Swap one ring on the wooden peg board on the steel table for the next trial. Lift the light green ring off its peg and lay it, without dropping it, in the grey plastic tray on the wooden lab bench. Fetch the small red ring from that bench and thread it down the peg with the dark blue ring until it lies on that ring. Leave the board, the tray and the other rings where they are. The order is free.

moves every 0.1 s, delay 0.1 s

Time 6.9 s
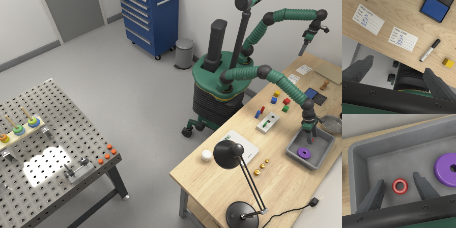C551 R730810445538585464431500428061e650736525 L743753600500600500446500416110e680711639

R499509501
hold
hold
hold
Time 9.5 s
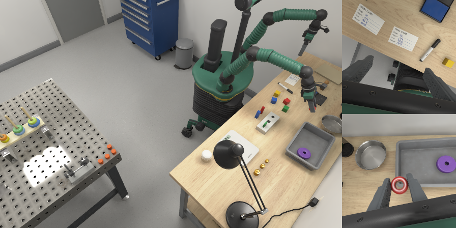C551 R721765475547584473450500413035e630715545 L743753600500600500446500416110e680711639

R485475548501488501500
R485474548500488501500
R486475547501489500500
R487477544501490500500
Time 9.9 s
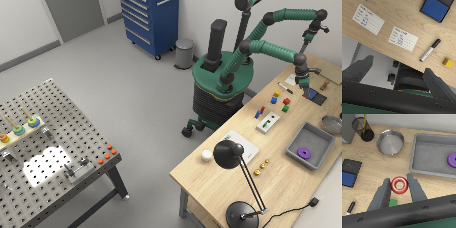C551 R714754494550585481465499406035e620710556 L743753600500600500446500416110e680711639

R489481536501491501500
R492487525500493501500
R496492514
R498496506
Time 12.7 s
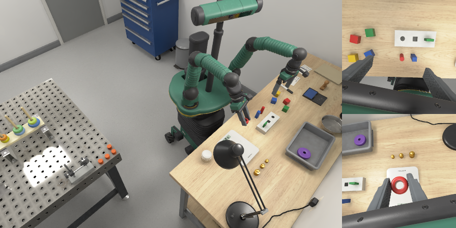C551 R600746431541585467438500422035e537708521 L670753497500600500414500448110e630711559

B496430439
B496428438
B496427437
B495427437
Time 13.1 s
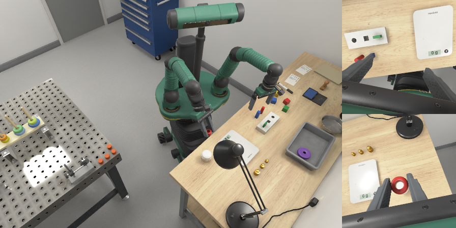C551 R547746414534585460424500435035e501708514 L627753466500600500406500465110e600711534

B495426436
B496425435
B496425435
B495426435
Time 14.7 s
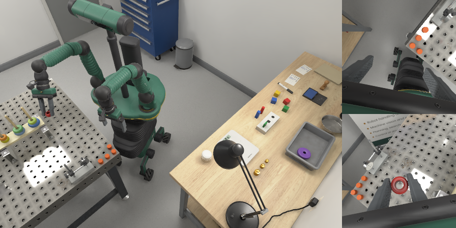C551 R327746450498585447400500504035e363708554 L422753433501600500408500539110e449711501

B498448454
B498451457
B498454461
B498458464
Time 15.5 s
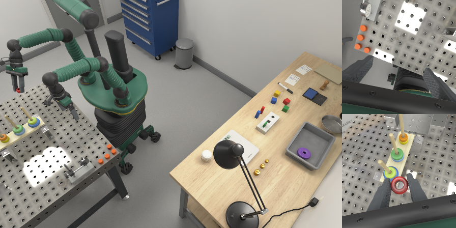C551 R269746496485585449404500529035e330708588 L356753456501600500420501560110e400711516

B500477480
B500481484
B500485487
B500490491
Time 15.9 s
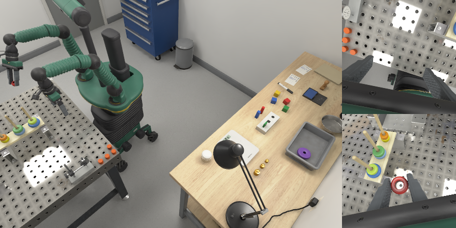C551 R257746510482585450406500534035e322708597 L341753464500600500424500565110e388711521

B500494495
hold
hold
hold
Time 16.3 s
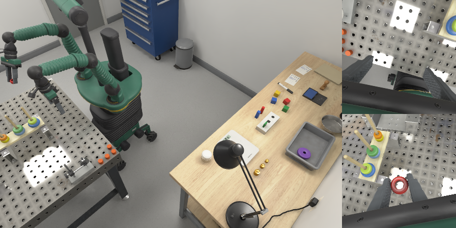C551 R253746514481585451407500536035e320708600 L336753467500600500425500566110e384711523

hold
hold
L496501503499501502500
L489505504497502503493
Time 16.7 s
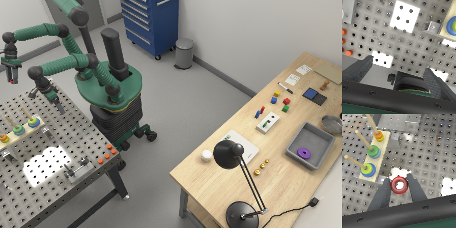C551 R253746513481585451407500536035e320708600 L337753467500600500425500566110e384711523

L479510507495504506500
L470514510493506509487
L463518512491508512500
L459519513489509513494
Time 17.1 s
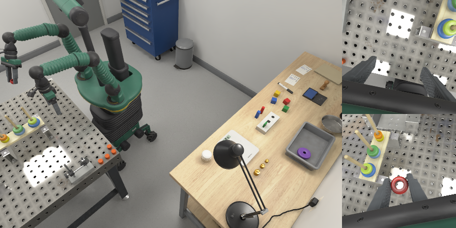C551 R253746513481585451407500536035e320708600 L328758469492599494429499571097e387710527

L457520513489509514500
L457520513489508514494
L457520513490508514500
L458519512490508513497
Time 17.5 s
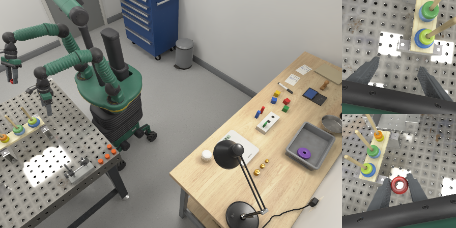C551 R253746513481585451407500536035e320708600 L310767474473594481439498579085e391709534

L462519508492507511500
L467519504494506509500
L470520500495504507500
L472520497496503505500
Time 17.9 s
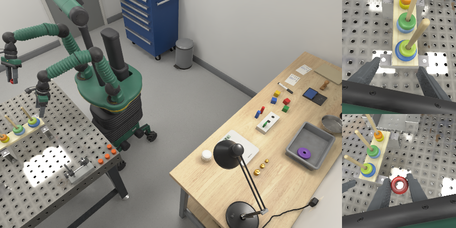C551 R253746514481585451407500536035e320708600 L294776477457587474447499585082e390709534

L474521494497502504500
L477521491498501503497
L482517492499501501497
L488511494
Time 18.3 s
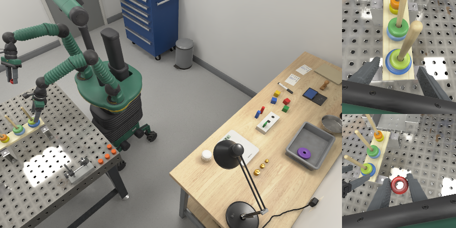C551 R253746514481585451407500536035e320708600 L283786474452583472450500587079e383710529

L495505497500500501500
hold
hold
hold
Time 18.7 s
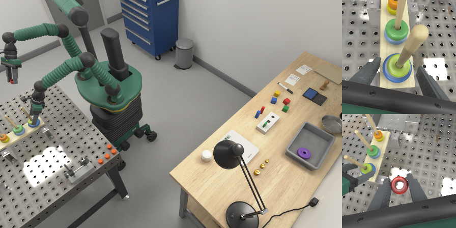C551 R253746513481585451407500536035e320708600 L279789472452583472450500587079e379712527

hold
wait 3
L502497501
hold
hold
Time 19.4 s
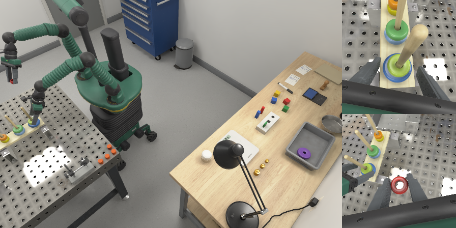C551 R253746513481585451407500536035e320708600 L279789473451583472450500587079e379712527

L501498501
hold
L500498500500500500496
L498501499
L495504497500500500491
L493506496
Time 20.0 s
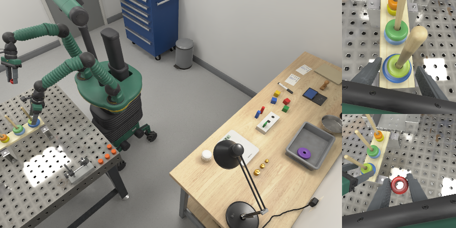C551 R253746514481585451407500536035e320708600 L279789472451583472450500587070e379712527

L494506496
L497503498
hold
hold
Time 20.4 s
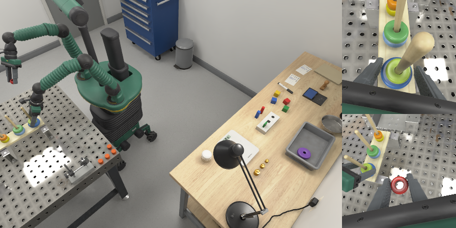C551 R253746513481585451407500536035e320708600 L276792471452583472450500587070e376713525

L501498500500500500472
hold
hold
hold
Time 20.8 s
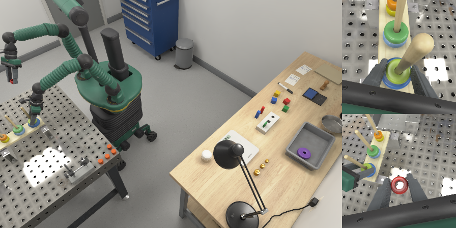C551 R253746513481585451407500536035e320708600 L276791471452583472450500587051e376713524

L501498501
L501493501
L502487500
L502481500
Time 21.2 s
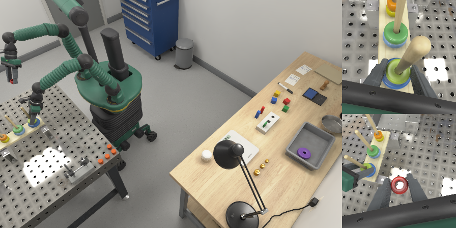C551 R253746513481585451407500536035e320708600 L276790471452583472450500587050e376713525

L501475500
L501469501
L501464501
L500462500
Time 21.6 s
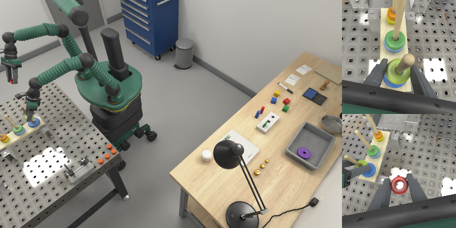C551 R253746513481585451407500536035e320708600 L276779471452583472450500587050e378712526

L501462500
L501462501
L501462501
L500463501
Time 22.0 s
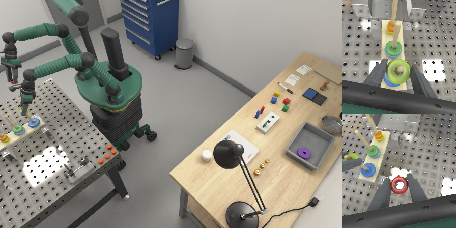C551 R253746513481585451407500536035e320708600 L276763471452583472450500587050e379712526

L500465500
L501473500
L501483500
L501491500
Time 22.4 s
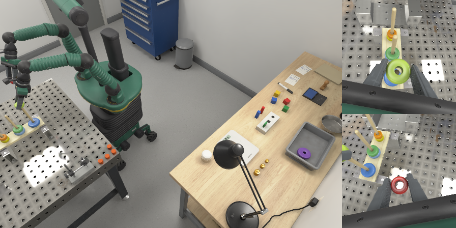C551 R253746513481585451407500536035e320708600 L276751471452583472450500587050e377713525

hold
hold
hold
L507498499
R502498500 L514497496
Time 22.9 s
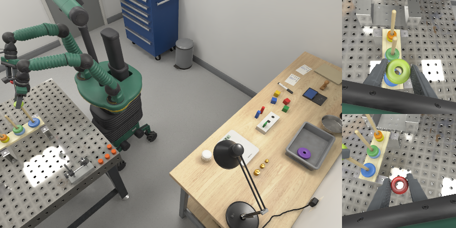C551 R253746513481585451407500536035e320708600 L276750471452583472450500587050e376713525

R505498495 L526495491
R508499489 L536494488
R513500479 L544494484500500500500
R518501469500499500500 L549494482
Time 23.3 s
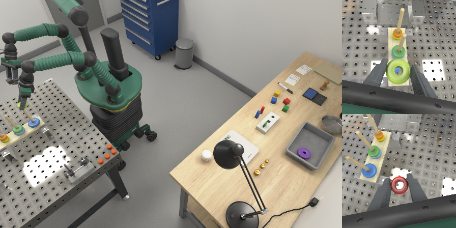C551 R255746511481585451407500536035e320708600 L286749467451583472450500587050e383711528

R522501460 L551493482
R525501456499499501500 L550493482
R526501455499499501500 L546494484
R526501456499499500500 L541494486
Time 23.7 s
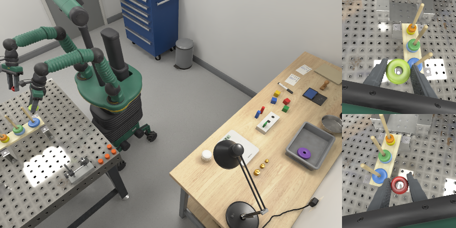C551 R263747496481585451406500535035e316710593 L306746460451583472450500587050e393708533

R524502457499499500500 L530495490
R522502459499498500500 L518497494
R519504466 L508498498
R515506474 L503498500499500500500
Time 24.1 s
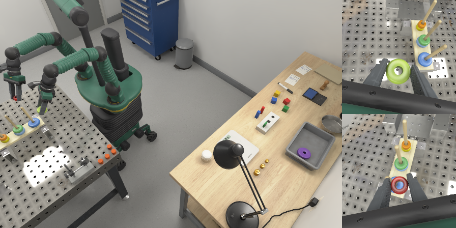C551 R273748477482585451406500534035e311713581 L319745455451583472450500587050e396708536

R509508485
R505508494
R502505499
hold
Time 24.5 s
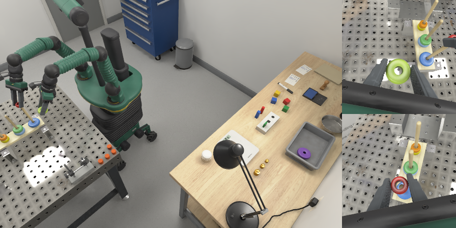C551 R278752469482585450406500533035e310715576 L320745455451583472450501587050e397708536

hold
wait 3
R499498502 L499499502
hold
R499499502
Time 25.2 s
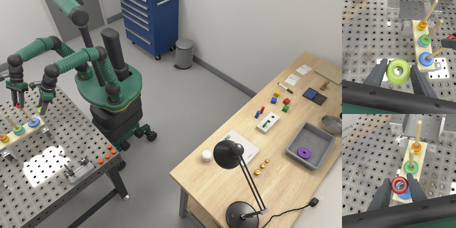C551 R278753469482585450406500533035e311715576 L320745455451583472450501587050e397708536

hold
hold
R500502503
R500506504
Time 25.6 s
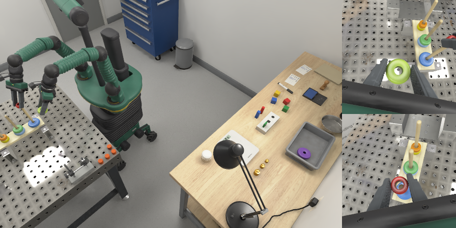C551 R278753469482585450406500533035e310715576 L320745455451583472450501587050e397708536

R500509504
R501511502
R501512502
R500513501
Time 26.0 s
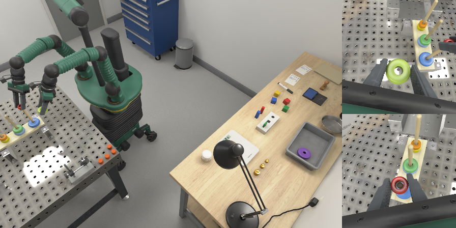C551 R278758470482585450406500533035e311714578 L320745455451583472450501587050e396708536

R500518501
R500525501
R501530502
R501532502
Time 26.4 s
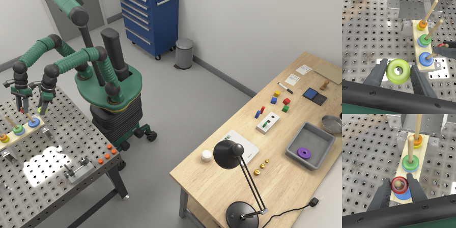C551 R277767470482585450406500533035e311714579 L320745455451583472450501587050e396708536

R500532502
R500532501
R500531501
R501529502
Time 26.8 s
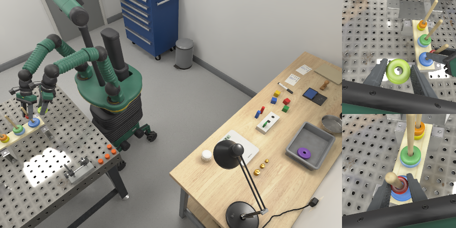C551 R277782470482585450406500533035e311714579 L320745455451583472450501587050e396708536

R501522502
R501514501
R501508501
R501506501
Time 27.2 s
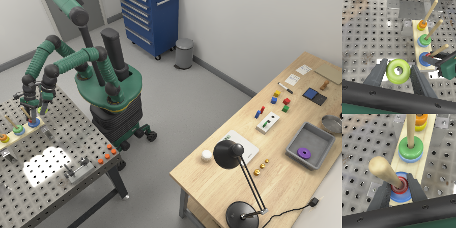C551 R278791470482585450406500533035e310715578 L320745455451583472450501587050e397708536

R500503501
hold
hold
hold
R500498501500500500521
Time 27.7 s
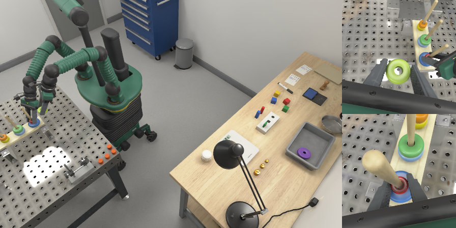C551 R278792470482585450406500533035e310715577 L320745455451583472450501587050e397708536

hold
hold
hold
hold
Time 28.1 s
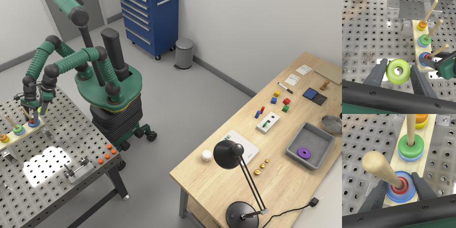C551 R277792470482585450406500533056e310715577 L320745455451583472450501587050e397708536

hold
R501496503
R502493506
R504486512
R507477519
R508471524
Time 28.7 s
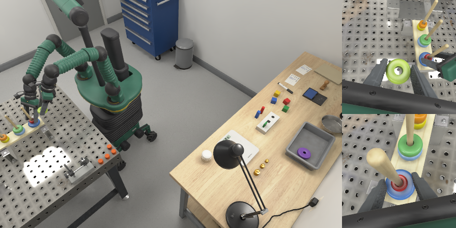C551 R278790472482585450406500533056e311714580 L320745455451583472450501587050e397708536

R508468526
R506467527
R502466528
R498464529
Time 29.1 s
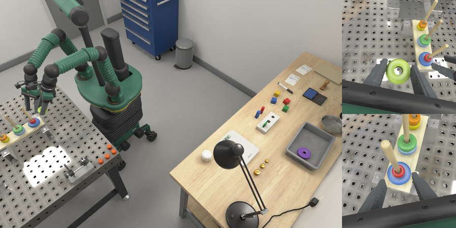C551 R281777482482584450406500533056e318710590 L320745455451583472450501587050e396708536

R494462531
R492461533
R491461533
R491462531
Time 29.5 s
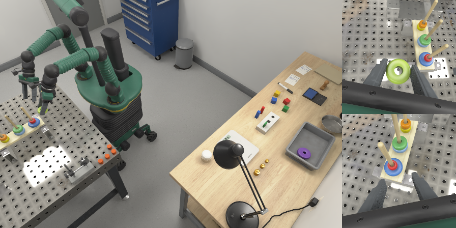C551 R279762495482584449406500533056e324708600 L320745455451583472450501587050e396708536

R491465528
R493473523
R495482516
R497489509
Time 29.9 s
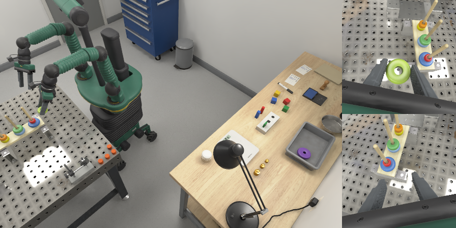C551 R276748506482585450406500533056e328708605 L320745455451583472450501587050e396708536

hold
hold
hold
hold
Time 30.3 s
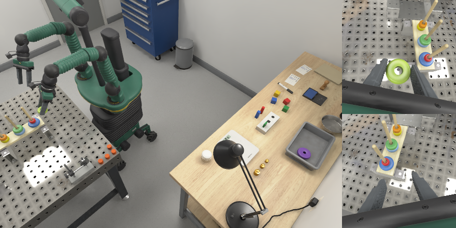C551 R275746508483585450406500533056e328708606 L320745455451583472450501587050e396708536

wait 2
B500503502
B499508506
B498514510
R505498498500500500500 B497520514
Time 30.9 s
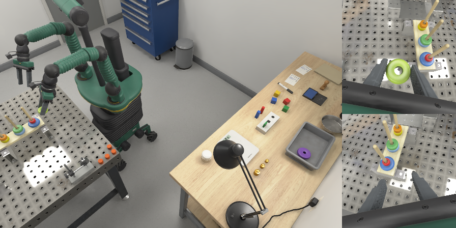C551 R276746507483585450405500532056e329708604 L321745454452583471450501586050e398708536

B496526518
B494531522
B493535525
B493540529
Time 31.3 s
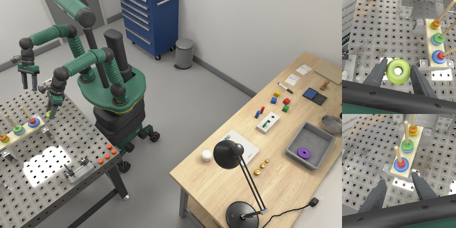C551 R290746496486585449404501527056e337708596 L338745446453583469445501584050e410708531

L502498501 B492545533
B491550536
R503498500 B490554539
B489557541
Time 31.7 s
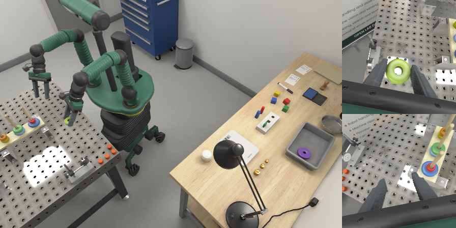C551 R316746478491585448402501517056e353708583 L368745433457583464437501578050e432708525

B488561544
B488564546
B488566547
B487568549
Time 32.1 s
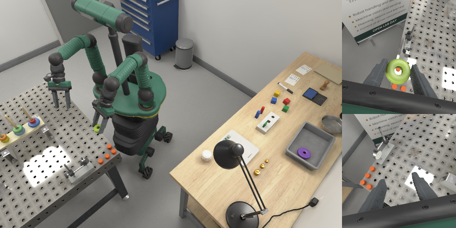C551 R354746458498585447400501504056e377708567 L412745421462583459427501569050e463708521

B486570551
B486571551
B486571552
B485571552
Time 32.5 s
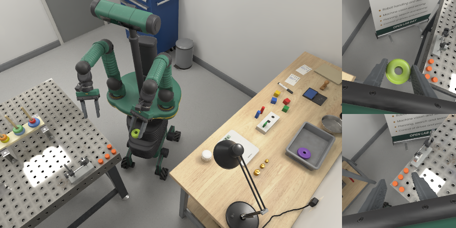C551 R401746442506585448401500489056e407708553 L464745414468583454418501557050e499708520

B485571552
B486571551
B487570550
B487568549
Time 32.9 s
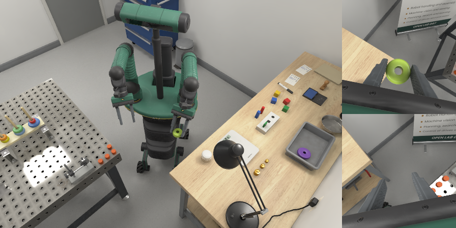C551 R452746433514585449404500473056e439708544 L518745415476583449410501543050e535708526

B487566548
B488564546
B488561544
B489557541
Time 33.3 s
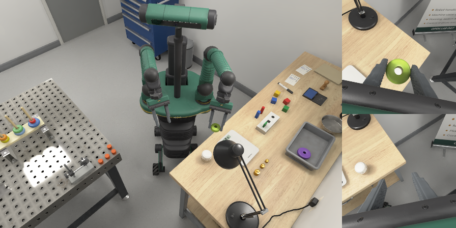C551 R500746432522585452409500459056e471708539 L568745424484583446404500530050e568708536

B490553539
B491549536
B492545532
B493541529
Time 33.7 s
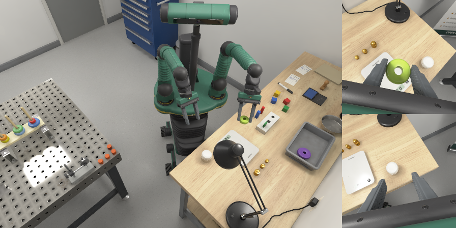C551 R538746436527585455414500449056e496708539 L607745437490583445402500518050e594708548

B493536526
B494530522
B496525518
B497520514
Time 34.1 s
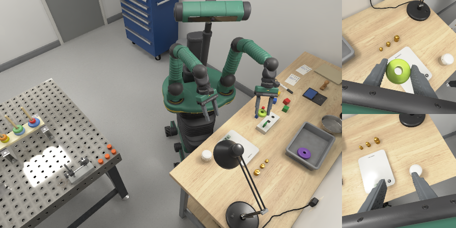C551 R564746442531585457419500442056e513708541 L632745448495583444400500510050e610708558

B498514510
B499508506
hold
hold
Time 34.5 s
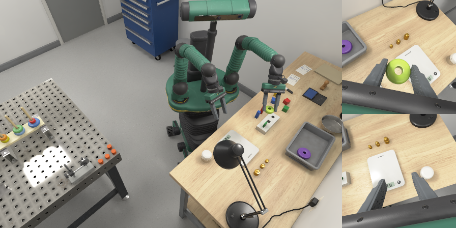C551 R574746445532585458420500439056e520708542 L642745453497583444400500507050e616708562

L503501500500498500500
L512505500500496500500
L526511499500493500500
L538516498500490500500
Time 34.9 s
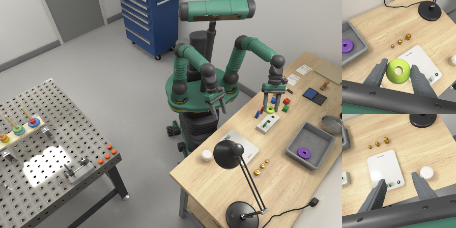C551 R573746445532585458420500439056e520708542 L644746453498583444400500504050e617708561

L545520498500488500500
L548522498500486500500
L549522498500485500500
L550522497500485499500
